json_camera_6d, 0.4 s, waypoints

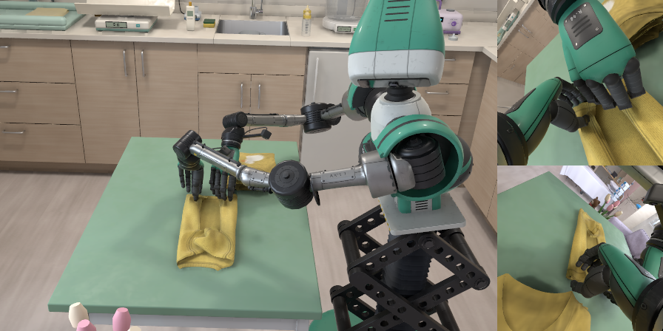R -55 84 1640, -4 93 37, -19 35 -91, 30, tips 15 24 124, 21 70 125, 4 70 125, -12 71 122, -28 73 109. L -155 82 1637, -3 92 39, 1 39 -92, 31, tips 15 -24 125, 21 -70 125, 4 -70 125, -12 -71 122, -28 -72 109. Base. Camera 850, 3 -89 -46
{"right": {"position": [-0.055, 0.084, 1.640], "rotation": [0.980, 0.109, -0.166, -0.195, 0.354, -0.915], "gripper": 0.030, "thumb": [0.015, 0.024, 0.124], "index": [0.021, 0.070, 0.125], "middle": [0.004, 0.070, 0.125], "ring": [-0.012, 0.071, 0.122], "little": [-0.028, 0.073, 0.109]}, "left": {"position": [-0.155, 0.082, 1.637], "rotation": [1.000, 0.026, 0.017, 0.006, 0.391, -0.920], "gripper": 0.031, "thumb": [0.015, -0.024, 0.125], "index": [0.021, -0.070, 0.125], "middle": [0.004, -0.070, 0.125], "ring": [-0.012, -0.071, 0.122], "little": [-0.028, -0.072, 0.109]}, "base": [0.000, 0.000, 0.000]}

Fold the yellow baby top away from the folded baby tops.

{"right": {"position": [-0.055, 0.093, 1.644], "rotation": [0.980, 0.112, -0.165, -0.193, 0.320, -0.927], "gripper": 0.031, "thumb": [0.015, 0.024, 0.125], "index": [0.021, 0.070, 0.125], "middle": [0.004, 0.069, 0.125], "ring": [-0.013, 0.071, 0.122], "little": [-0.028, 0.072, 0.109]}, "left": {"position": [-0.155, 0.091, 1.641], "rotation": [0.999, 0.029, 0.019, 0.007, 0.371, -0.929], "gripper": 0.031, "thumb": [0.015, -0.024, 0.125], "index": [0.021, -0.069, 0.125], "middle": [0.004, -0.070, 0.125], "ring": [-0.012, -0.071, 0.122], "little": [-0.028, -0.072, 0.109]}, "base": [0.000, 0.000, 0.001]}
